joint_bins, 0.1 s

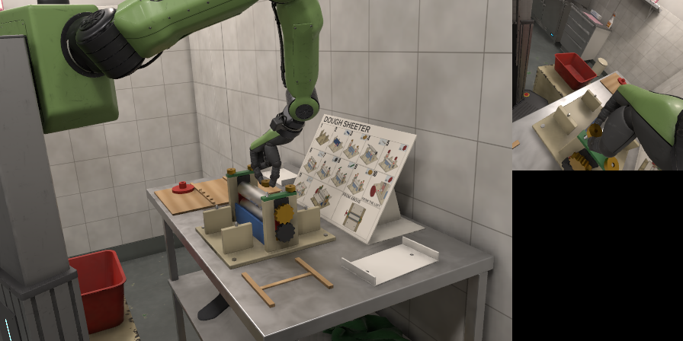R joints -52 127 113 27 54, 370 -265 196, -1 1 -100, 5 100 1, 10, tips 15 29 123, 15 63 125, 6 45 62, -10 43 56. Torso joints 849. Base. Camera -405 -982 533, 69 67 -28, 68 -73 -6

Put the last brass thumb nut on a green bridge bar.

129 128 129 128 129 0 128 128 128 128 128 128 128 128 128 128 128 128 123 128 128 128
